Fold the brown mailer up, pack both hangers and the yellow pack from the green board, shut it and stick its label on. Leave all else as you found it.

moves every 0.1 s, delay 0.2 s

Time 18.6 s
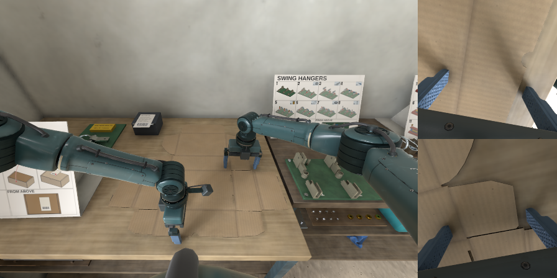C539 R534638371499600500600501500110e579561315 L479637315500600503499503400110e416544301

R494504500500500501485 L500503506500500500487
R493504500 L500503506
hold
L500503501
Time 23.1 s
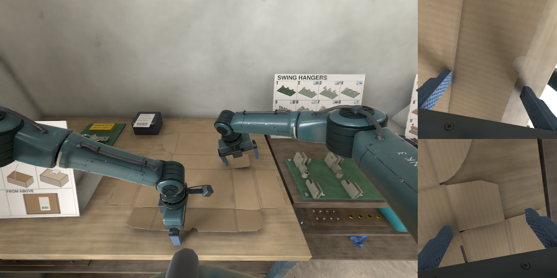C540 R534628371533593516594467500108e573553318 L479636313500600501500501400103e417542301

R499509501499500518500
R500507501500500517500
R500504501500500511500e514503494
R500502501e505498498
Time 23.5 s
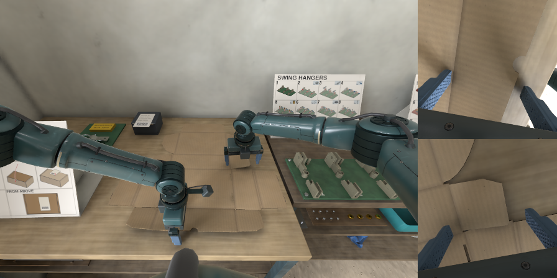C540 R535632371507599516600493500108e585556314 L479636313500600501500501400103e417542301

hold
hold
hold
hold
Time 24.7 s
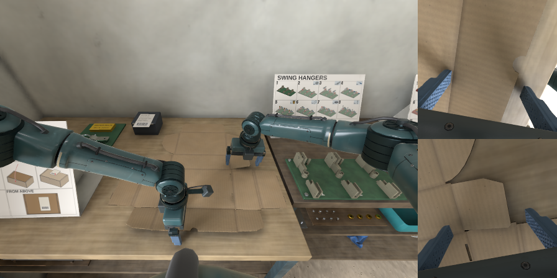C540 R535633371497599516600503500107e588556312 L479636313500600501500501400103e417542301

R496498501500500519500
R493493501500500518500
R491488502500500516490
R487479502500500511500
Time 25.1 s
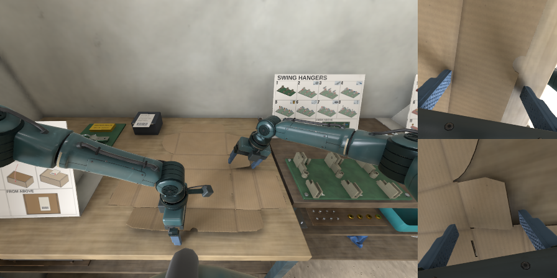C540 R534633370474595516596527500090e596560308 L479636313500600501500501400103e417542301

R481471501500500504489
R473472500500500497500e488485511
R467480500500500492500e476483518
R464492501499500487500e463486522
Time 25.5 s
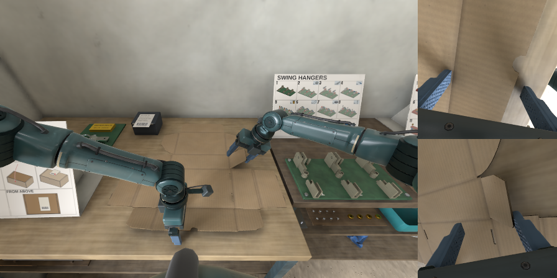C540 R527623371460590516591541499071e599560306 L479636314500600501500501400103e417542301

R461503501499500483500e450490524
R461514501500500482500e443496521
R463522502500500482500e437500517
R472527502500500484500
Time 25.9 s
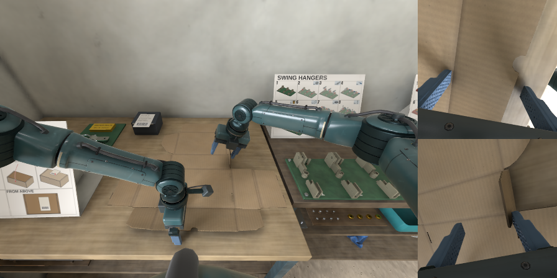C540 R512620371479596516598522499071e584554314 L479636314500600501500501400103e417542301

R480528501500500487500
R488526501500500491500
R493522501500500494500
R497512501
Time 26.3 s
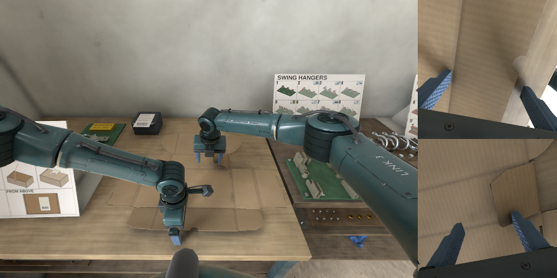C540 R501631371500599516600500499071e561556319 L479636314500600501500501400103e417542301

R499505501
hold
hold
R508497488496500502500
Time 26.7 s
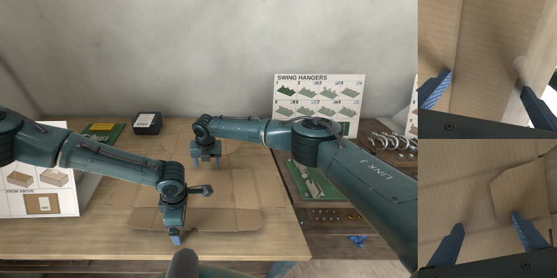C540 R500635371504599516600496499071e555559318 L479636314500600501500501400103e417542301

R517494475491500503500
R524498470489500503500
R524506473489500502500 L499506500498500500500
R517515484e516504497 L498503501501500500500
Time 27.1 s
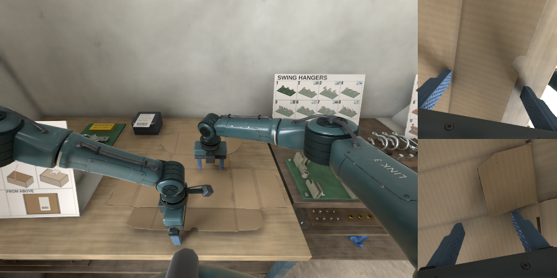C540 R504633364501600508600499500071e561558318 L479636314500600501500501400103e417542301

R508519495497500500500 L498498503505500500497
R503513500 L498493504508500500500
L499491504510500500486
R502510500 L499491504514500500500
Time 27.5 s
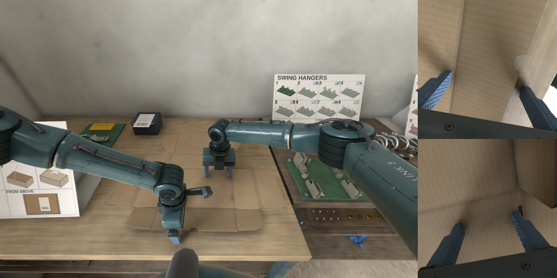C540 R510637358500600501600500500071e569560317 L479636314500600507500507400100e417541301

L499491503518500500483
L500492504519500500500
L501490507518500500482
L501481511511500500500
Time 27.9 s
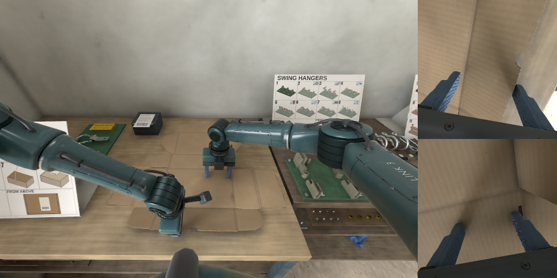C540 R510637358501600500600499500071e569560317 L478632315500596529500529404075e416538300

L501473517504500500480e498478497
L500475526496500500500
L500482533489500500484
L501491538484500500500
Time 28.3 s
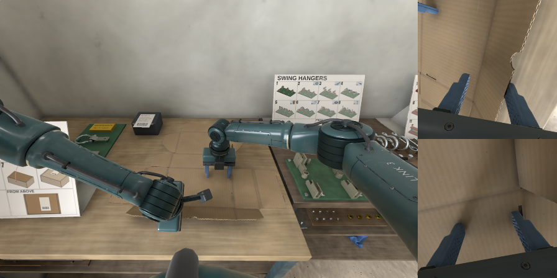C540 R510638359501600501600499499070e569560317 L479624319500591541499541409048e416534300

L502500539482500500500
L502510537481500500500
L502517535482500500500
L501522529483500500500
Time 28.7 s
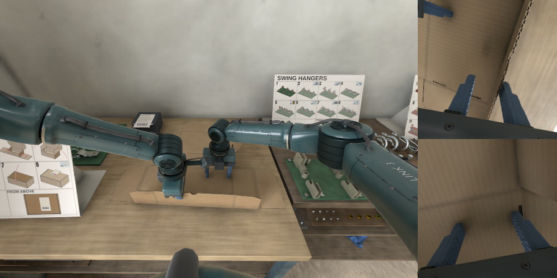C540 R510638359501600501600499499070e569560317 L479621334500598519499519402037e417530299

L501521519486500500500
L501504500
L500488482500500499493
L500492468503500499500e483481494
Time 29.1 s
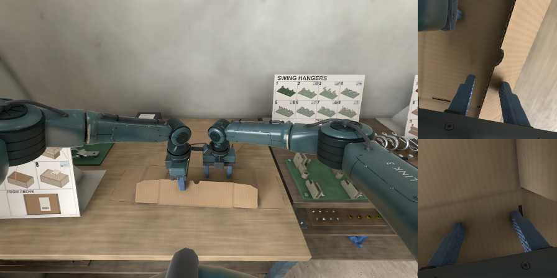C540 R510638359501600501600499499070e569560317 L479627343499600496499496400037e425542303

L500505462504500500486
L500522467
L500532480501500500486
L500533491
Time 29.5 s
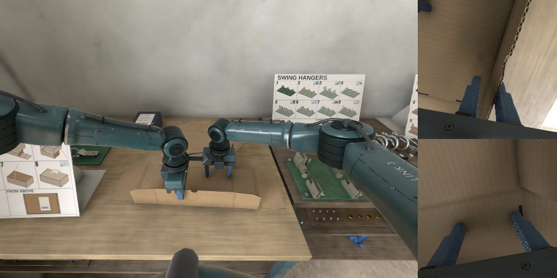C540 R510637359501600501600499499070e569560317 L479626329500600500499500400018e420536301

L500527496
L500522494497499500493
hold
hold
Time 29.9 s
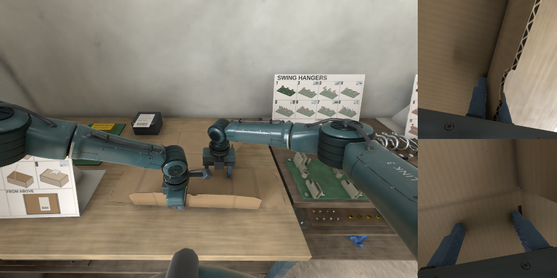C540 R510637359501600501600499500070e569560317 L479635327500600503499503400006e420541302

hold
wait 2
R503488492499498501496
R507467483499495501495
R517455478501491501500
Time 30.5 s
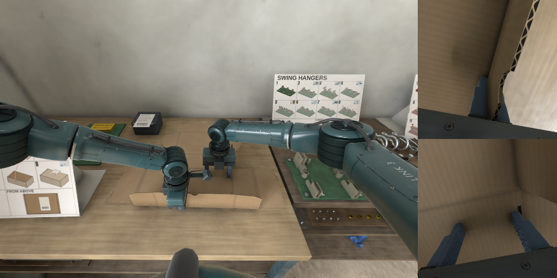C540 R510637358501600500600499500071e569560317 L479636327500600503499503400003e420542302

R527461474500489500500e541476491
R535467472500488500500e545478486
R538472470500487500500e545482482
R541481467499485500500e546488477
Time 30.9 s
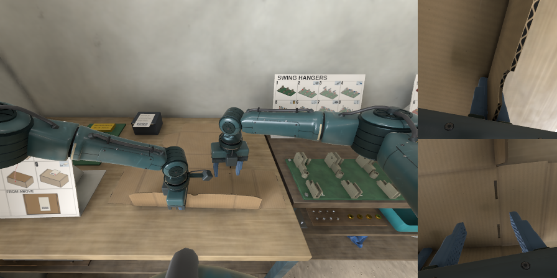C540 R519621348500600500599500513065e582552315 L479636327500600502499502400003e420542301

R542489465499484500500e545490473
R542497463500483499500
R539504465500482499500
R528522477499482500500
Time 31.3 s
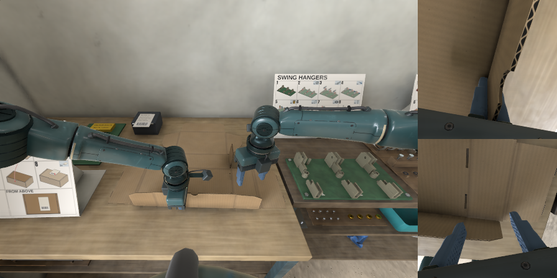C540 R534614336500600500595500531065e602545306 L479636327500600502499502400003e420542301

R515536493499483500500
R504529513499483500500 L499509496
R497512530500483500500
R489503539500482500500
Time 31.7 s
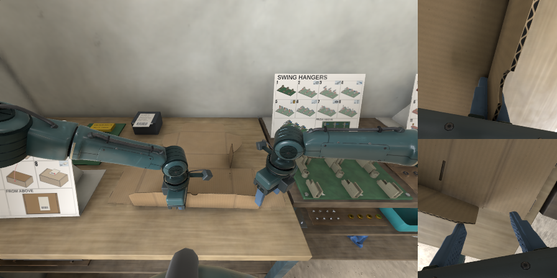C540 R546623326500600500582500557065e613548296 L479636327500600502499502400003e420542301

R482501541500482500500e471498524
R471500538501482500500
R463500531501481500500
R455500519501481500500
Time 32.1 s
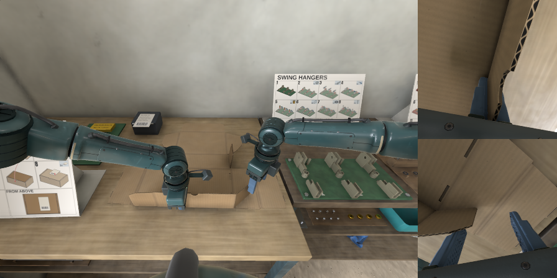C540 R541625342500600499564501577066e605550304 L479636327500600502499502400003e420542301

R453500508501481500500
R456500496501483500500
R461501487501484500500
R471501483500486500500e482500506
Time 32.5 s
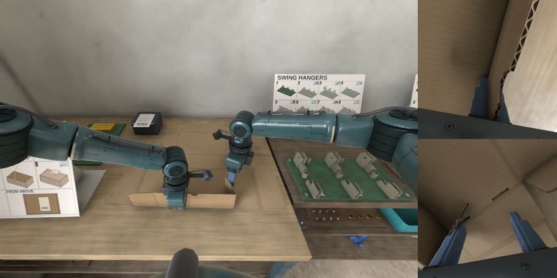C540 R522625348500600500540500592065e588551313 L479636327500600502499502400003e420542301

R479500483500488500500e488497504
R488500487500490501500
R492501490500492501500
hold
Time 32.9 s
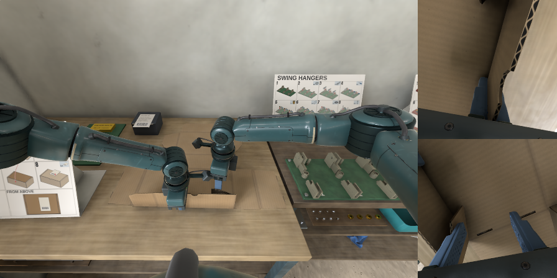C540 R511625342501600500523500597065e579551316 L479636327500600502499502400003e420542301

hold
R500500500
hold
hold
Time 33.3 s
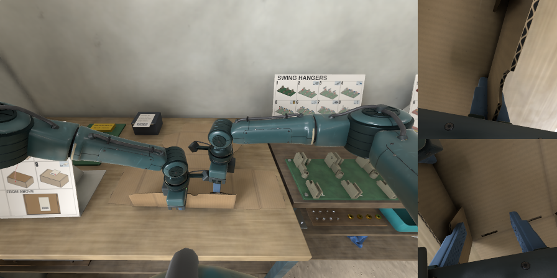C540 R509625340500600500516500599065e579551316 L479636327500600502499502400003e420542301

R500498502500499500511
R503483511500495500500
R507469521500492500517
R514472530501492500500
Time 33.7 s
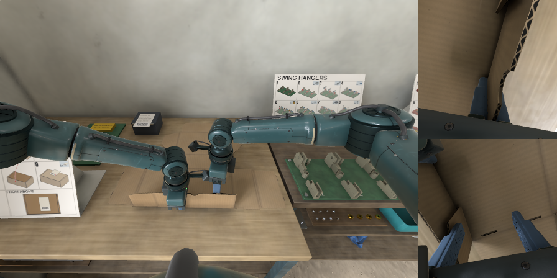C540 R509624340500600501515499599075e579551316 L479636327500600502499502400003e420542301

R520485534502495500516
R525494538503497499500
R525497541503497499508e503496499
R520500544502497500500e494498502
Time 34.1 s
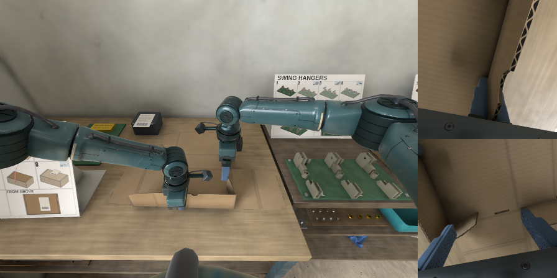C540 R516614353500600502505498600101e581547316 L479636327500600502499502400003e420542301

R515504546
R509516541501500500500
R505529532
R501541517
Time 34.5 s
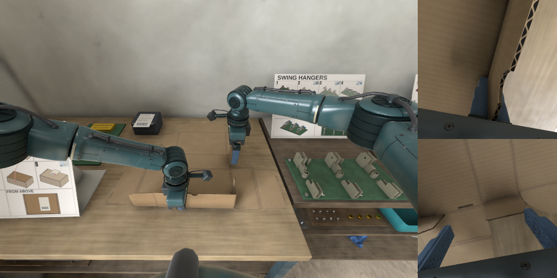C540 R524615371500600504502496600105e579546317 L479636327500600502499502400003e420542301

R499545505
R499531500
R500511500
hold
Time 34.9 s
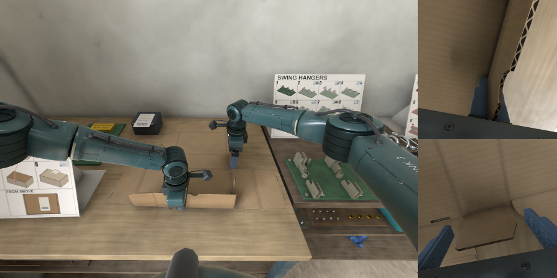C540 R525631377500600505502495600105e571556318 L479636326500600502499502400003e420542301

R499501500
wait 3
R499500501
hold
hold
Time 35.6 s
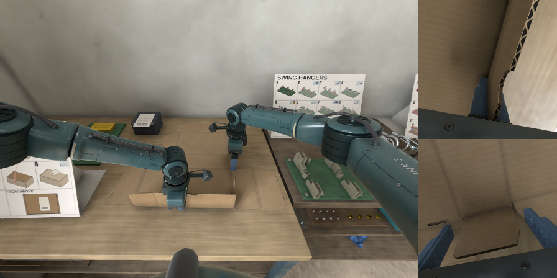C540 R525632377500600505502495600105e570557317 L479636327500600502499502400003e420542301

hold
R499500490 L499512496
R499498480e518492498 L499514496
R501496482
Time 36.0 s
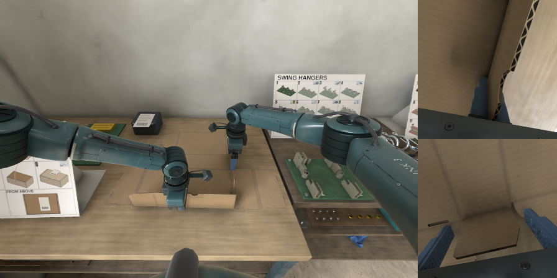C540 R525632377500600505502495600105e570557317 L479636327500600502499502400003e420542301

R501496487499499500500
R500495489
R501493488
R500491486497500500500
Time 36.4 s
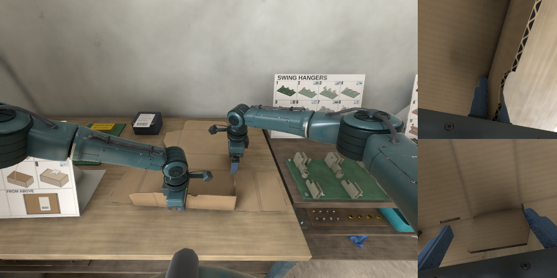C540 R525629371500600507502493600106e577554317 L479636326500600501497501400003e420542302

R500489484
R499489482496500500500
R500491480495500500496
R499494479494499500500
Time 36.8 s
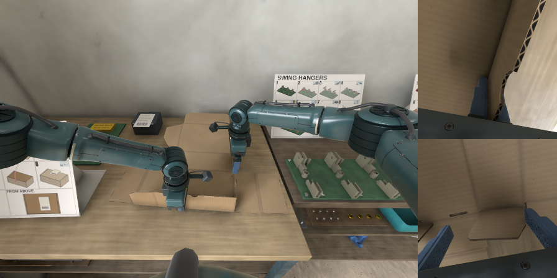C540 R525623367500600508502492600107e581551316 L479636326500600501497501400003e420542302

R499495479494499499500
R498497478494500499500
R499500479494500500500
R499503479494500500490
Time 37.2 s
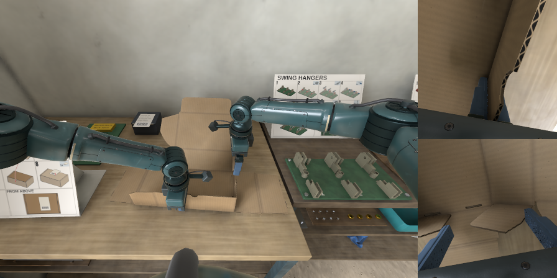C539 R525618360500600505502495600104e585548315 L479636326500600501497501400003e420542302

R499506479495500500489
R500510478e505499498
R501513480e506501497
R500516486
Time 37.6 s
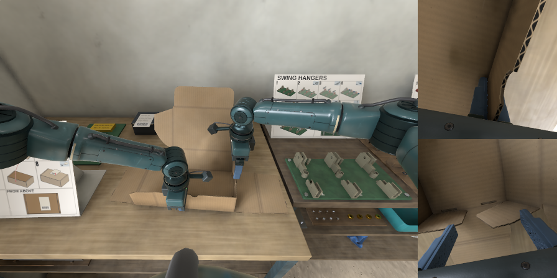C539 R524616353499600504502496600093e588547314 L479636326500600501497501400003e420542302

R500518493
R498518498
R497518499
hold
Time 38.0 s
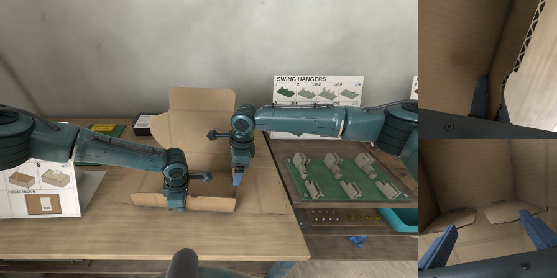C539 R524618349499600505502495600092e590547314 L479637327500600502497502400003e420543303

hold
hold
R502512497488499499500
R502507496483498499500
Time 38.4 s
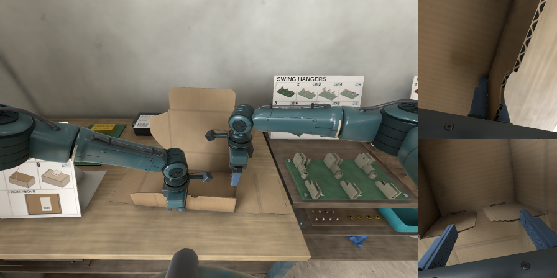C539 R522618349499600506502494600092e589547314 L479637327500600502497502400003e420543303

R502508495486496500500
R503511494492494500496
R503513494495493500500
R502514495498494500492
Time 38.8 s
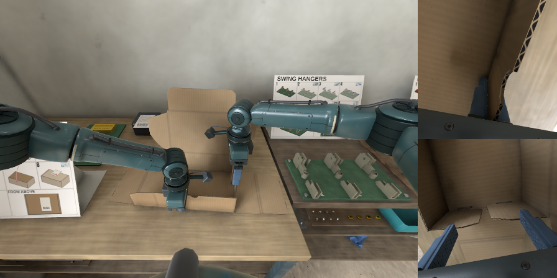C539 R523617347500600494498506600092e587548315 L479637326500600501497501400003e420543302

R501515496502497500500
R501515498505499500500
R500514499503502500500
R499513500499505500500
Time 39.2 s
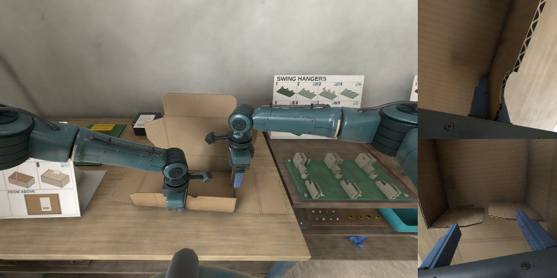C539 R523619345500600499492501600082e589548314 L479637326500600501497501400003e420543302

hold
hold
hold
L501503500499501500511
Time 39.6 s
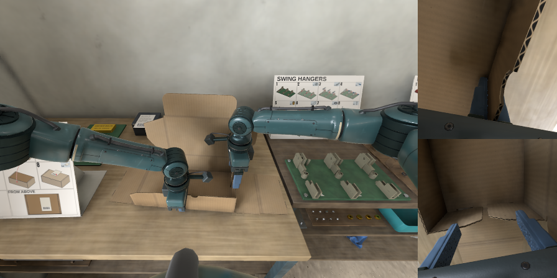C539 R522619345500600502496498600082e589548314 L479637326500600501497501400003e420543302

L500493501499504500524
L491483504499503500500
L479477507500501500527e481482492
Re498503501 L471478508e476481489
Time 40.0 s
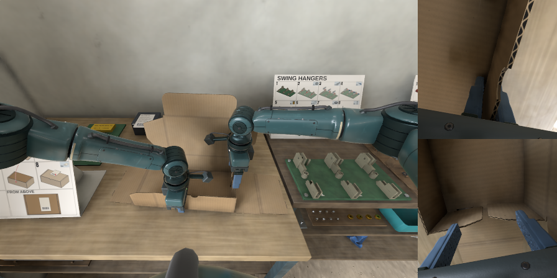C540 R522619345500600502496498600082e589548313 L479635326500600500493500400017e420542302

L466481508500499500513
L458487508501499500500
L451494508502500500500
L449498508503500500500e466495477
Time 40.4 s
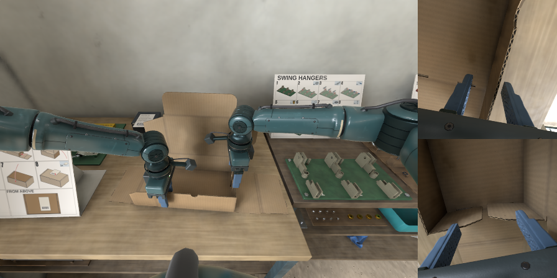C540 R522618345500600502496498600082e589547313 L466625329500600501493501400044e410535297

L452499510503499500500e471496478
L468499518504493499500e485499488
L486500527504487499503
L503500533503483499500
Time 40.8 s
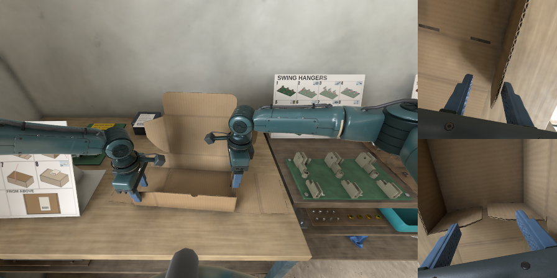C540 R522618345500600502496498600082e590547313 L445623332501600506495506400044e396533288

L514501534502482499500
L524501530501481498500
L531501523501481498500
L536502511500481499500e529502517
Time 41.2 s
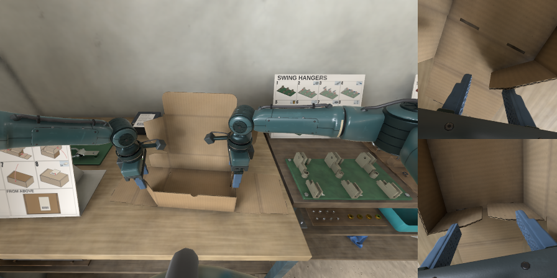C540 R522618345500600502496498600082e590547313 L447623345501600510519509402047e399534290

L539502499498481499500e528497514
L535502487497481499500
L528502480496482499500
L519502477494482499500
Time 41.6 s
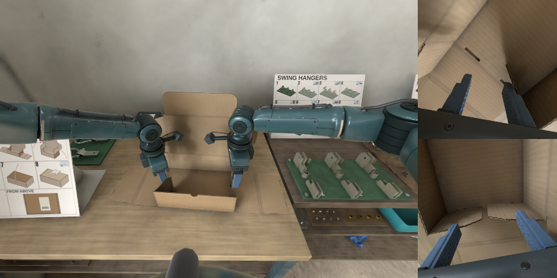C540 R522618345500600502496498600082e589547313 L462623348500600508546507412046e411535298

L511502479494483500500
L506502483496485500500
L502501488498487500500
L500501494499492500500
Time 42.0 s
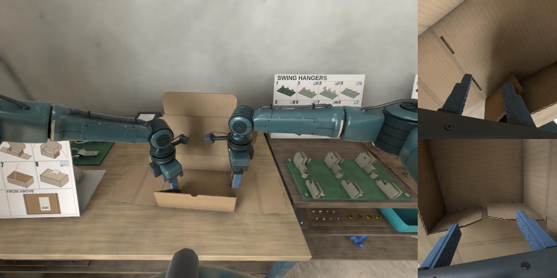C540 R522618345500600502496498600082e589547313 L469624338500600501567501426046e415535299

hold
hold
hold
L491484508499493499513e494490496
L480469517499485499525e488483492
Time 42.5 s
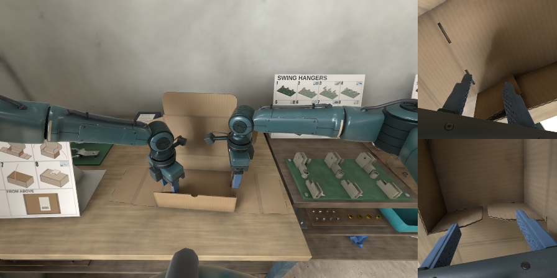C540 R522618345500600502496498600082e590547313 L469624336500600501574501433046e415534299

L467473524500483499500
L460488526499485499527
L455498528499487499500
L455502529499487498520
